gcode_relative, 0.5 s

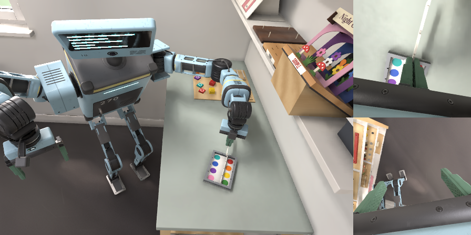R 466 -372 271, 0 0 -100, 0 -100 0, 110. L 606 317 79, -1 1 -100, 78 63 0, 2. Base. Camera 982 -276 856, -57 43 -70, 56 83 5

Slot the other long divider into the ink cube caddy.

T2 G91 G1 X53.1 Y-90.6 Z-12.3 A-0.3 B0.0 C-3.0 S0.0
